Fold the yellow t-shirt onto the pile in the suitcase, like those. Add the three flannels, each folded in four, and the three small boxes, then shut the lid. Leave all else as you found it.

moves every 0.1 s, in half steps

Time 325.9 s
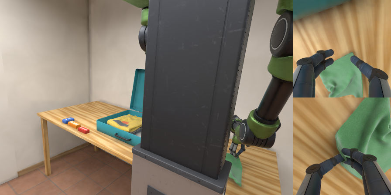C513 R650641488500600500404500473000t500496640i512507644m488507644e611565402 L593632526500600500583500556038t500528646i512472647m488473647e526569448

L525516492498502501500
L552536486499502503500
L575550482498502504500
L583556479498502504500
L575554482498502504500
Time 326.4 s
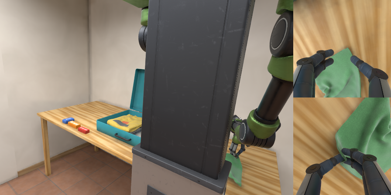C513 R650641488500600500404500473000t500496640i512507644m488507644e611565402 L604640523498600498584503555038t500528646i512472647m488473647e532567452

L561554485
L544550488
L530548492
L520544495
L512540497
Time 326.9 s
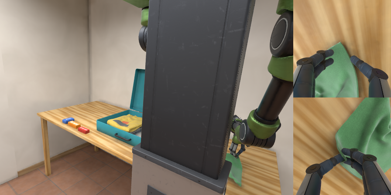C513 R650640488500600500404500473000t500496640i512507644m488507644e610565402 L612650522497600498584504554038t500528646i512472647m488473647e540563457

L505534497
L501528497
L499522498
L499518498
L499514498
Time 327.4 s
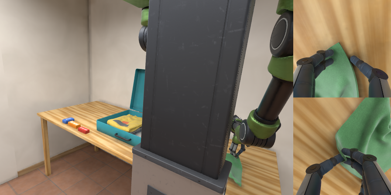C513 R650640488500600500404500473000t500496640i512507644m488507644e610565402 L613655522497600498584504554038t500528646i512472647m488473647e543560459

L499512498
Li500501500
hold
Lt500501500
Li500502500
Lm500502500
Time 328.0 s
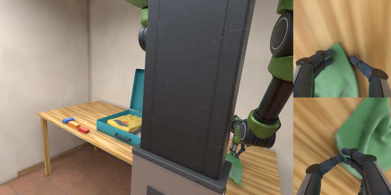C513 R650640488500600500404500473000t500496640i512507644m488507644e611565402 L613655522497600498584504554038t500527645i512472647m488472647e544559460

hold
L495510496t500499500i500504500m500504500
L493510495t500496499i500504499m500504499
L490510492t500489497i500509498m500509498
L488510491t500478492i500517495m500517495
L487508489t500471486i500524492m500524492
L488506491t500477489i500521493m500521493
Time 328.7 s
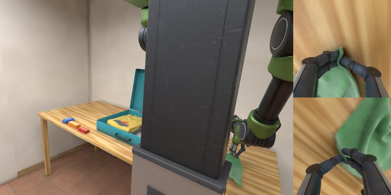C513 R650641488500600500404500473000t500496640i512507644m488507644e611565402 L612656521497600498584504554000t500504636i512490641m488490641e543561459

L488502491t500488496i500513497m500513497
L488500491t500493499i500508499m500509499
L485502490
L485504490t500493498i500508498
L487504489t500492497m500509497
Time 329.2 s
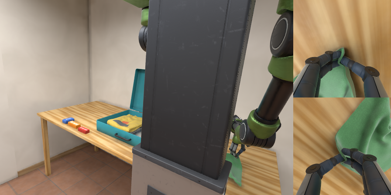C513 R650640488500600500404500473000t500496640i512507644m488507644e611565402 L610656520497600498584503554000t500504639i512492643m488491643e541562457

L488504491t500491497i500509497
hold
L492506493t500492497i500508497
Lt500493498i500507498m500508498
Lt500495499i500506498m500507498
Lt500488494i500512495m500512495
L494506494t500487494m500513495
Lt500482490i500516492m500517492
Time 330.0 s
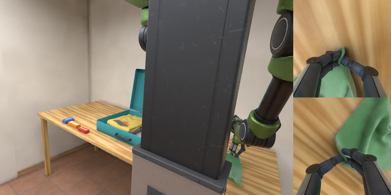C513 R650640488500600500404500473000t500496640i512507644m488507644e611565402 L609656520497600498584503554000t500504640i512493644m488492644e540563456

L494504494t500481489i500517492m500518492
Li500518491m500518491
hold
L495504496
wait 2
R499496498500498500500 L494494497
R499492498 L491482496500502500500
R499488498500496500500 L491470496502502499500
R499484498500494500500 L491458496502502496500
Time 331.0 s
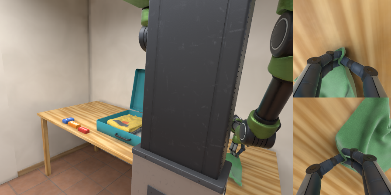C513 R650640488500600500404500472000t500496640i512507644m488507644e610565401 L609654519497600498584503554000t500503640i512493644m488493644e538564455

R498480497500494500500 L488448495502502496500m500518491
R494476494500494500500 L486442496502502496500
R490468492502492499500 L480436493502502496500
R482460489502492499500 L474430492
R477448488503492498500 L469424486503500498500
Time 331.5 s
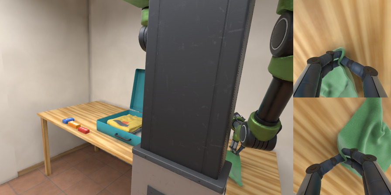C513 R649635487500600500405500468000t500496640i512507644m488507644e609566398 L606643519500600500585500553000t500503640i512493644m488493644e531568449

R472440484503492498500 L463418484503500498500
R468434481503490498500 L459416482503500498500
R466430481503490498500 L458414483503500498500
R466430481503490498500 L455412482503500498500
R466430481502490499500 L455412482
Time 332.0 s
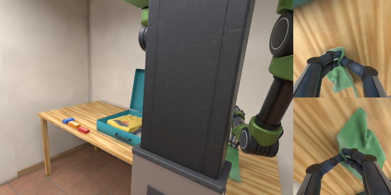C513 R643622484502600503408503462000t500496640i512507644m488507644e606569391 L598627516502600503585497553000t500503640i512493644m488493644e523571442

R463430480502490499500 L454414481502500499500t500481488
R462428478503492498500 L454414481503500498500
R460428475502490496500 L452418477
R455428471502490496500 L449418472
R453428467501490497500 L447420468502500499500
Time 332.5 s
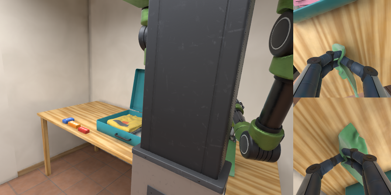C513 R636609480503600505410505456000t500496640i512507644m488507644e604571386 L589610512504600505585494553000t500503640i512493644m488493644e517572436

R450428466502490499500 L444422468502498499500
R449428465502488499500 L442424469
R448430463501488497500 L442426469502498499500
R448430463501488497500 L443428466
R447434461501490497500 L445430465502498499500
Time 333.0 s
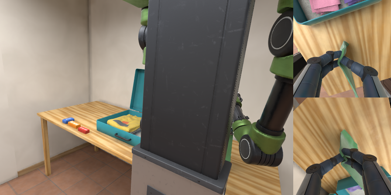C513 R625595474504600507414507449000t500496640i512507644m488507644e601572381 L578595506505600506584493553000t500503640i512493644m488493644e512573430

R448440459500490500500 L444436463
R449448456498492501500 L444446459
R450460450498492501500 L445456453499500503500
R451468448496494500500 L447468450498500504500
R453476447496496500500 L449476449
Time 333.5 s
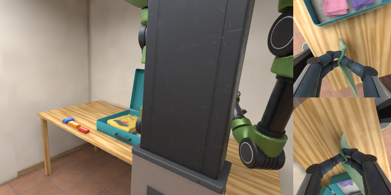C513 R615585466504600507418507444000t500496640i512507644m488507644e600572377 L568585498505600506584492554000t500503640i512493644m488493644e507573424

R455482447494496501500 L453482451498500504500
R460486451 L458486455497500502500
R467488459497498502500i500481490 L463488461497500502500
R478492471 L475492473
hold
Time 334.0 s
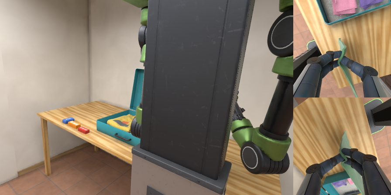C513 R607582457503600505419505442000t500496640i512507644m488507644e599573372 L560582490504600505584494554000t500503640i512493644m488493644e502572417

Rm500482491
hold
hold
hold
hold
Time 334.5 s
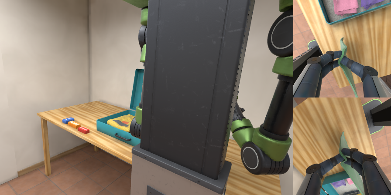C513 R607581457503600504419505442000t500496640i512507644m488507644e599573372 L559582489503600504584495554000t500503640i512493644m488493644e502572416

hold
hold
hold
hold
hold
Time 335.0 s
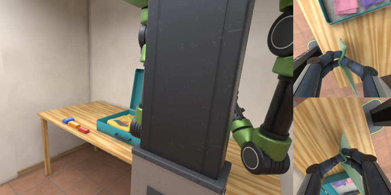C513 R607581457503600504419505442000t500496640i512507644m488507644e599573372 L559582489503600504584495554000t500503640i512493644m488493644e502572416

hold
hold
hold
hold
hold
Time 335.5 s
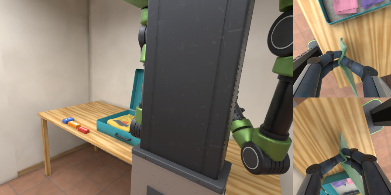C513 R607581457503600504419505442000t500496640i512507644m488507644e599573372 L559582489503600504584495554000t500503640i512493644m488493644e502572416

hold
hold
hold
hold
hold
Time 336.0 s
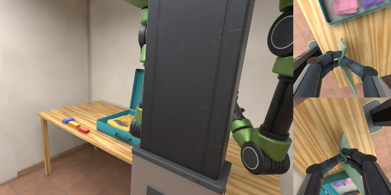C513 R607581457503600504419505442000t500496640i512507644m488507644e599573372 L559582489503600504584495554000t500503640i512493644m488493644e502572416

hold
hold
hold
hold
hold
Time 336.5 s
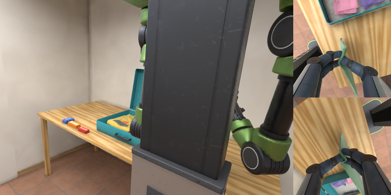C513 R607581457503600504419505442000t500496640i512507644m488507644e599573372 L559582489503600504584495554000t500503640i512493644m488493644e502572416

hold
hold
hold
hold
hold
